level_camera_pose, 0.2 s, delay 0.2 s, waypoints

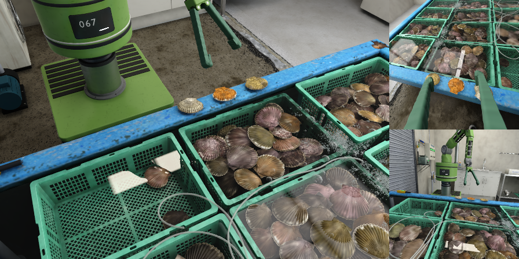R 97 625 948, 45 79 -42, -68 0 -73, 140. Camera 1222, 0 73 68, 100 0 0
R524656487545579458432500427140

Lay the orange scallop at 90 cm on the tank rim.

R524653488545579458431500427140
